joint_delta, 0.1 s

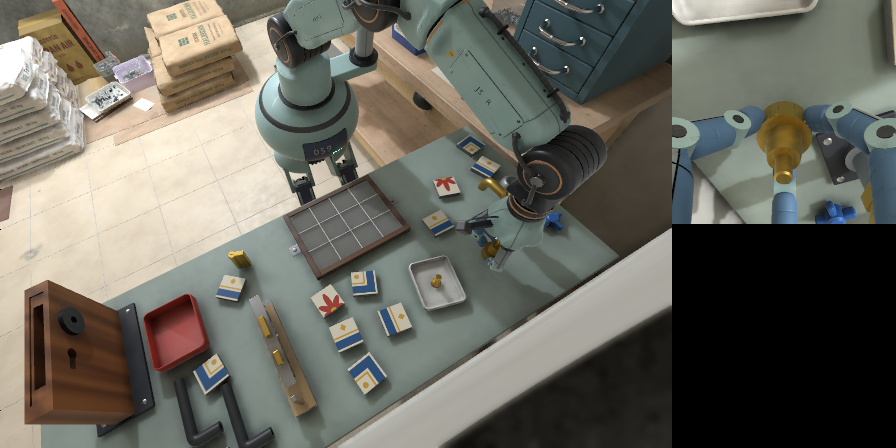R joints -12 44 63 -2 66 -120, 601 134 55, -1 0 -100, -68 73 1, 31, tips 0 -23 145, 21 12 145, -20 12 145. Torso joints 256. Base. Camera 757 -217 642, -51 15 -85, 41 91 -9

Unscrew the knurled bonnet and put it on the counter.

R500504514498476526485t500516492i479488488m522489489 B500500500
